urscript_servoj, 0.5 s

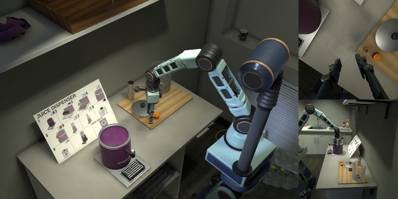R joints -31 31 -17 105 15 45 -48, 494 159 966, 2 4 -100, 81 -58 -1, 43. Torso joints 395. Base. Camera -401 1051 2245, 52 -52 -68, -69 -72 2
servoj([-0.5380, 0.5350, -0.2901, 1.8267, 0.2576, 0.7858, -0.8422])
rq_move(175)
set_torso([0.395])
set_base([0.000, 0.000, 0.0000])

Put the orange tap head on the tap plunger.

servoj([-0.3501, 0.6907, -0.3200, 1.7066, 0.3006, 0.7839, -1.0024])
rq_move(170)
